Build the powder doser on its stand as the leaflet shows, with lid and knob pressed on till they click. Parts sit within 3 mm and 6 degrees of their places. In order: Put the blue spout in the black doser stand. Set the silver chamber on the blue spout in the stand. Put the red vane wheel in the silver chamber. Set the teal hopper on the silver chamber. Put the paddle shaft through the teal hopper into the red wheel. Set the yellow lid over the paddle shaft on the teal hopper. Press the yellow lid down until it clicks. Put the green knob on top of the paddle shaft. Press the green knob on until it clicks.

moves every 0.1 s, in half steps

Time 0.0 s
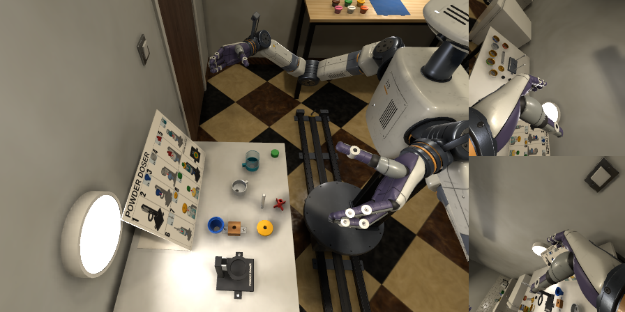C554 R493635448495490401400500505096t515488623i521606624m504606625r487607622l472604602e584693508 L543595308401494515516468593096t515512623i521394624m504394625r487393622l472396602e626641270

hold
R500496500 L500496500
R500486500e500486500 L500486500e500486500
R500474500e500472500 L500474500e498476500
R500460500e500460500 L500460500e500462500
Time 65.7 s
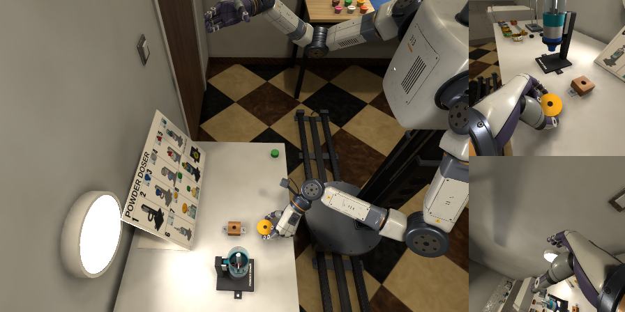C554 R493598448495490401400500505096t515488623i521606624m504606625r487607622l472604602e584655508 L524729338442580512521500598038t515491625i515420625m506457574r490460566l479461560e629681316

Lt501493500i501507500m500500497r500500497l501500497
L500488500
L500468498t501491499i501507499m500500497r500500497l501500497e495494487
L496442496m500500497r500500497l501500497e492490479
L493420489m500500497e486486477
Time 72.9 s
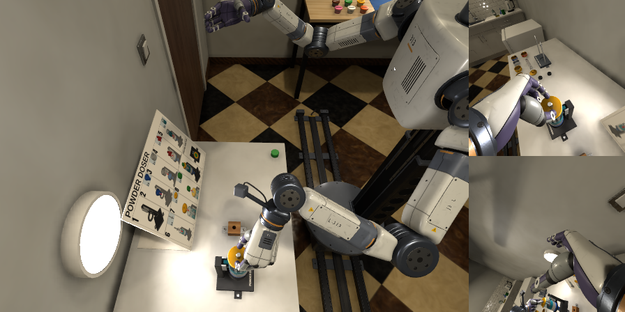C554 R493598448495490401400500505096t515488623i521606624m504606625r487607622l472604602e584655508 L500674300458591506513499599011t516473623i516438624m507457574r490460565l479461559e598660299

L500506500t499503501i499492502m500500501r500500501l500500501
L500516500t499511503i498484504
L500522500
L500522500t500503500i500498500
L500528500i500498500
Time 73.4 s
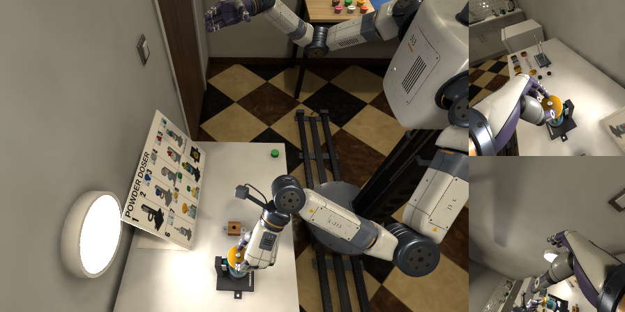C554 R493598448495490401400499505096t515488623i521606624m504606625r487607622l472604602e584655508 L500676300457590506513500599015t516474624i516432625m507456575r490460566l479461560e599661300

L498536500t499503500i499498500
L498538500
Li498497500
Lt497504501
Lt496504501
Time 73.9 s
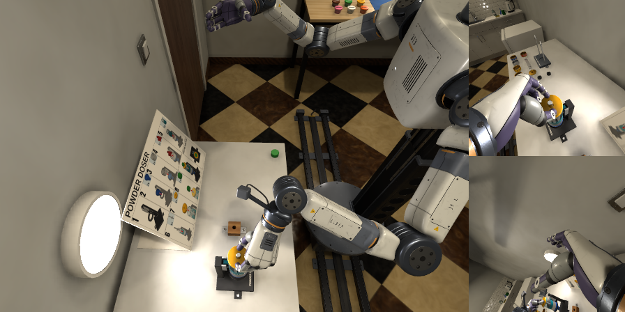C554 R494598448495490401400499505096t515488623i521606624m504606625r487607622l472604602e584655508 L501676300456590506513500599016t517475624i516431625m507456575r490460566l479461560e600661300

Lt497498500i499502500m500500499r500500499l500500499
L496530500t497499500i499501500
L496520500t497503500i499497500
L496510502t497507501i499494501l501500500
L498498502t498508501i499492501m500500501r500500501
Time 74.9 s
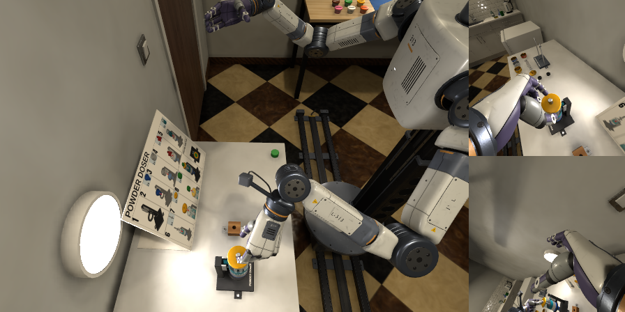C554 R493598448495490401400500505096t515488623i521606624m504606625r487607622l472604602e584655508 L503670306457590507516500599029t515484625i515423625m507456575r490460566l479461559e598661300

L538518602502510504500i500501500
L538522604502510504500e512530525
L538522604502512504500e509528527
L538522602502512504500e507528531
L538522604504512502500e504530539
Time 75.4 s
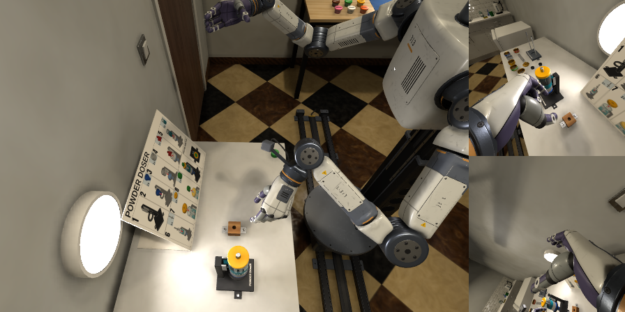C554 R493598448495490401400500505096t515488623i521606624m504606625r487607622l472604602e584655508 L513675334454588512526500597028t515483625i515424625m507456575r490460566l479461559e601669307

L538522604504510502500e504530543
L538522604502510504500e504528545
L538522604502512504500e503528547
L540522604502512504500e501528548
L540522604502512504500e501528552
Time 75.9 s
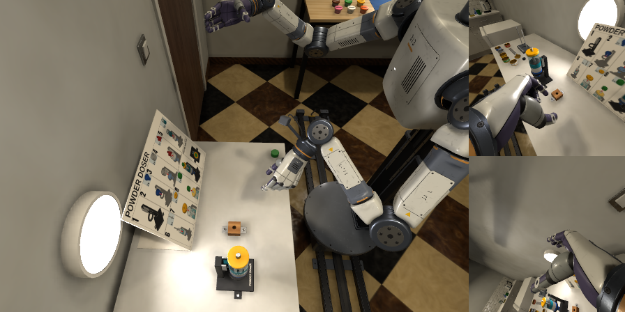C554 R493598448495490401400500505096t515488623i521606624m504606625r487607622l472604602e584655508 L523680362453586518535499594028t515483625i515424625m507456575r490460566l479461559e602676319

L540522606502512504500e501526554
L538522604504510504500e502524559
L538522604504510504500e508524563
L538522604502512504500e525530577
L538522604502512504500
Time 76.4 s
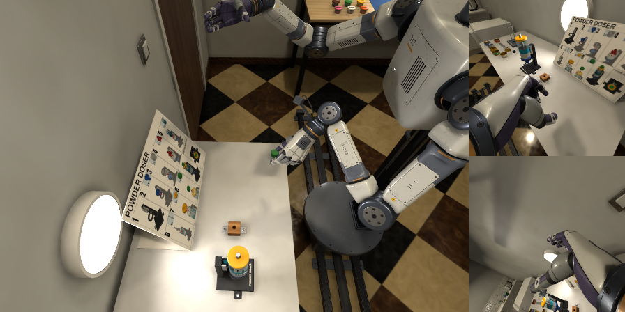C554 R493598448495490401400500505096t515488623i521606624m504606625r487607622l472604602e584655508 L534686389451584524544500590028t515483625i515424625m507456575r490460566l479461559e604683336

L538528600502512504500
L537540598502512504500
L532560584504512504500e523512532
L524582565504512504500e527510511
L518596546504512504500e525506494
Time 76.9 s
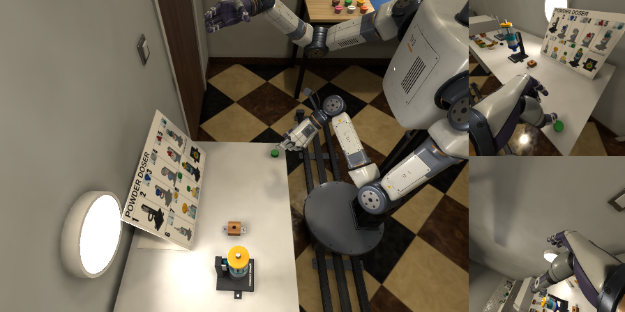C554 R493598448495490401400500505096t515488623i521606624m504606625r487607622l472604602e584655508 L542699413451581531553500585028t515483625i515424625m507456575r490460566l479461559e611687348

L515598534504510504500e513502487
L508584519502506502500e509500489
L503566508e509502493
L502540502
hold
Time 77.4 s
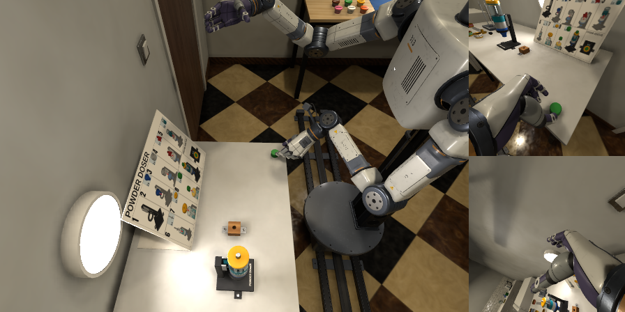C554 R493598448495490401400500505096t515488623i521606624m504606625r487607622l472604602e584655508 L544718418451580534557500582028t515483625i515424625m507456575r490460566l479461559e613688346

hold
L500500500
hold
hold
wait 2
L494512503t500505500i500495500
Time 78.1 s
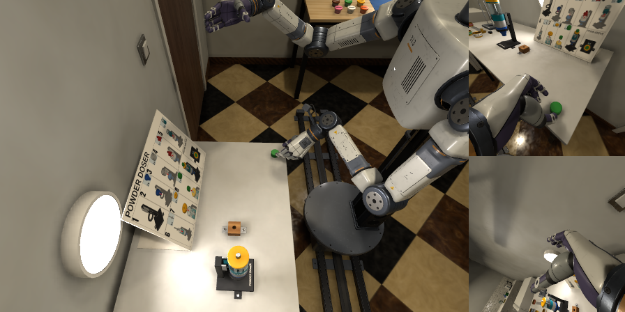C554 R493598448495490401400500505096t515488623i521606624m504606625r487607622l472604602e584655508 L544719418451580534557500582028t515483625i515423625m507456575r490460566l479461559e614688346

L487526507
L485534511
L485534511
L487530509
L489526507
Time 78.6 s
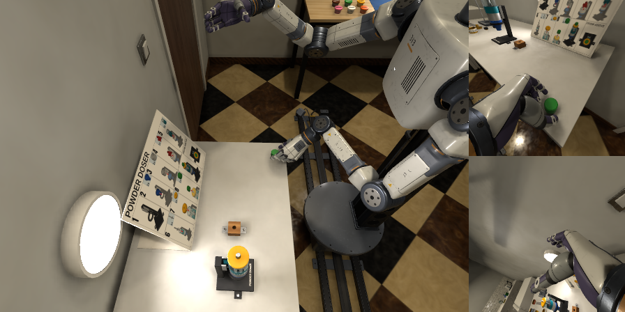C554 R493598448495490401400500505096t515488623i521606624m504606625r487607622l472604602e584655508 L541727421451580534557500582035t515488624i515419625m507456575r490460566l479461559e613688349

L493516505
hold
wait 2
Lt500494500i500505500
hold
Lt500494500i500505500
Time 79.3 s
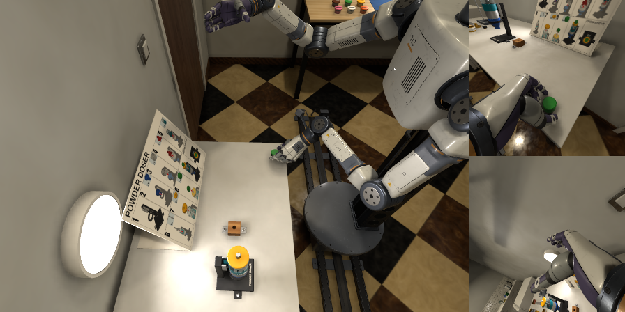C554 R493598448495490401400500505096t515488623i521606624m504606625r487607622l472604602e584655508 L540729421451580534557500582030t515484625i515422625m507456575r490460566l479461559e613688351

Lt500496500i500505500
Lt500496500i500505500
Lt500496500i500505500
Lt500496500i500505500
Lt500495500i500505500
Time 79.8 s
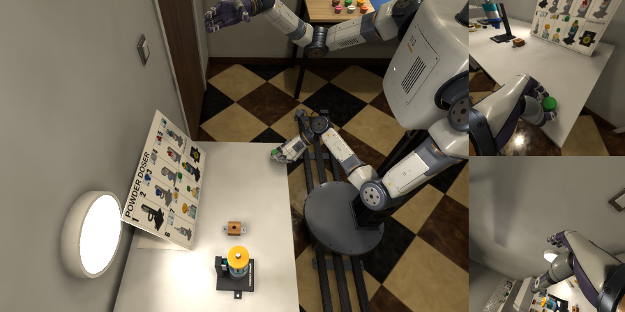C554 R493598448495490401400500505096t515488623i521606624m504606625r487607622l472604602e584655508 L540729421451580534557500582020t515478625i515429625m507456575r490460566l479461559e613688351

Lt500495500i500505500
Lt500498499i500503499
Lt500494498i501507498m500500498r500500498l500500499
Lt500493498i501508498m500500497r500500497l500500497
L500488498t501492499m500500497r500500497
L498466498m500500497r500500497l501500497e491496491
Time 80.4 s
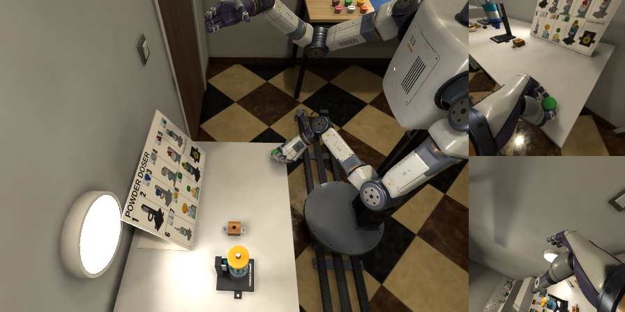C554 R493598448495490401400500505096t515488623i521606624m504606625r487607622l472604602e584655508 L540728421451580534557500582017t515476624i515432625m507456572r490460564l479461557e613688350

L494448481m500500497r500500497e488496479
L485440452500496500500m500500497r500500497l501499498e490494463
L475442425500492500500e493492449
L470448413500490500500m500500497r500499498l500499498e492488441
L469454407500488500500e494486439
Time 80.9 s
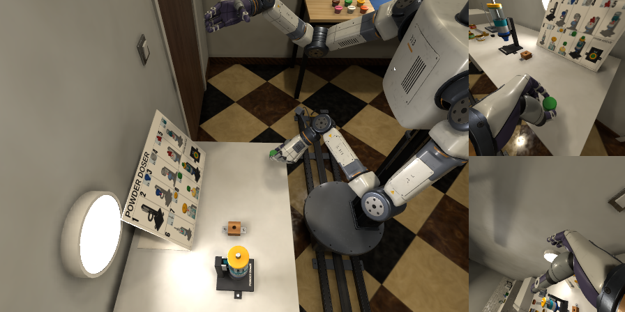C554 R493598448495490401400500505096t515488623i521606624m504606625r487607622l472604602e584655508 L536714408450580532554500584017t515476625i515432625m507456568r490460560l479460554e610686340

L469456403500488500500e494484437
L469458405500488500500m500499498r500499498l500499499e496482439
L469456403500488502500e496480441
L469456405500488502500e496478441
L469456405500490500500e496476443
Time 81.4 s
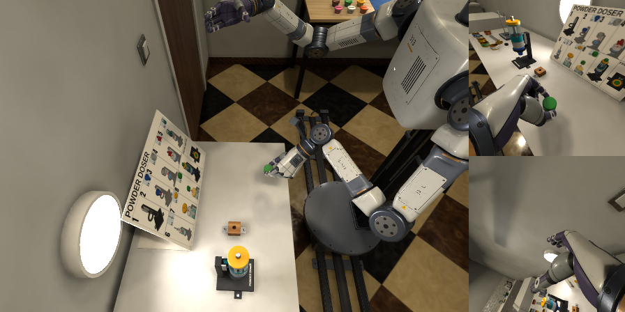C554 R493598448495490401400500505096t515488623i521606624m504606625r487607622l472604602e584655508 L527702382446580527544500590018t515476625i515432625m507455565r490459558l478458552e609681324

L467456404500490500500e495474445
L469456403498488500500e495470447
L469456403498488500500e495468447
L469456405500488500500e497468449
L467456404500488500500e497468451
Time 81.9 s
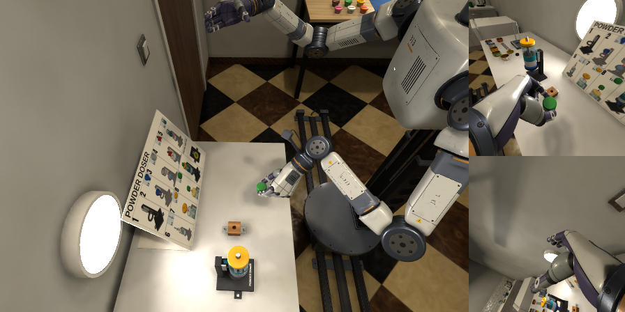C554 R493598448495490401400500505096t515488623i521606624m504606625r487607622l472604602e584655508 L519691356444580521535500594018t515476625i515432625m507455565r490459558l478458552e608673309

L467456404500488500500e499464454
L469456403500488500500e498464456
L469458405500488500500e498464458
L469456405498488500500
L469456405498490500500
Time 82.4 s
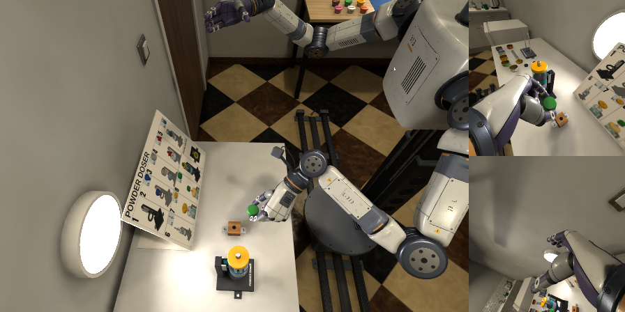C554 R493598448495490401400500505096t515488623i521606624m504606625r487607622l472604602e584655508 L510679331442580515525500597018t515476625i515432625m507455565r490459558l478458552e607664298

L469456403500490500500
L469456405500488500500e495464469
L469456407500488500500e493464473
L470460413500490502500e492466477
L479478430500492500500
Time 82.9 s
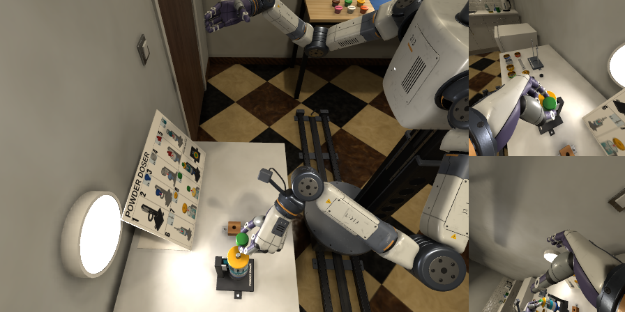C554 R493598448495490401400500505096t515488623i521606624m504606625r487607622l472604602e584655508 L502668306441580510516500599018t515476625i515432625m507455565r490459558l478458552e606655291

L486502456498494500500
L494516479
hold
hold
L500500500
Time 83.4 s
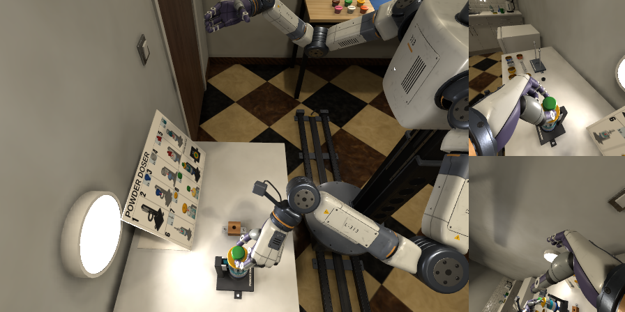C554 R493598448495490401400500505096t515488623i521606624m504606625r487607622l472604602e584655508 L500669300441580508513500599018t515476625i515432625m507455565r490459558l478458552e606654290

hold
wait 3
L500506502
L500510502
L500514500
L500516500
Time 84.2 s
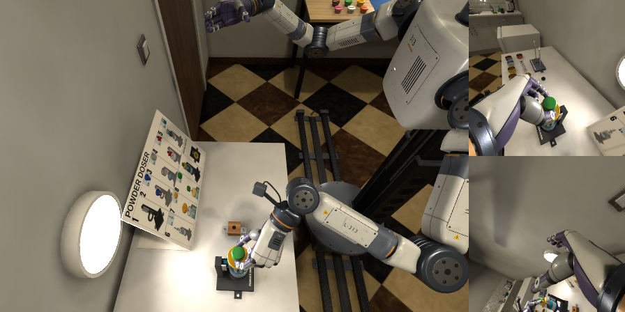C554 R493598448495490401400500505096t515488623i521606624m504606625r487607622l472604602e584655508 L500671300441580508513500599018t515476625i515432625m507455565r490459558l478458552e607655290

L500518500
L500516500
L500510500
Lt499493498r499499500
hold
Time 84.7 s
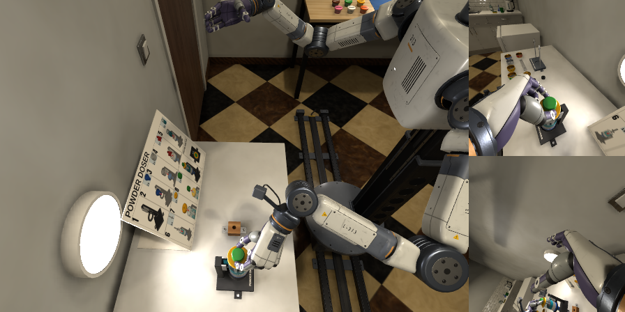C554 R493598448495490401400500505096t515488623i521606624m504606625r487607622l472604602e584655508 L500673300440580508513501599018t516476624i515432625m507455565r490458558l478458552e607656291

hold
hold
L498502500
hold
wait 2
Lt500496499i501503499
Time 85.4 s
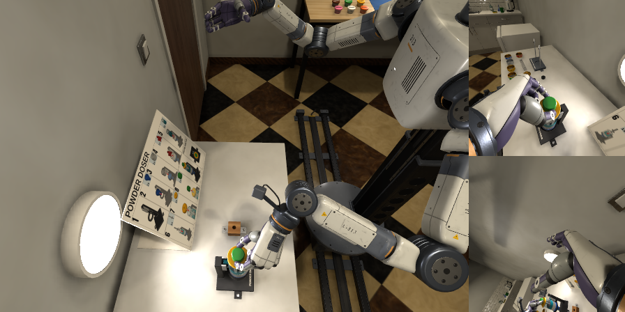C554 R493598448495490401400500505096t515488623i521606624m504606625r487607622l472604602e584655508 L500674300440580508513500599018t515476624i515431625m507455565r490458558l478458552e607656291

Lt501500500i500501500
Lt500502500i500498500
Lt500504500i500496500
Lt499504500i500496500
Lt500502500i500497500m500500501r500500501l500500501
Lt500501500i500498500m500501505r500502503
Lm500501507r501503504l501503503
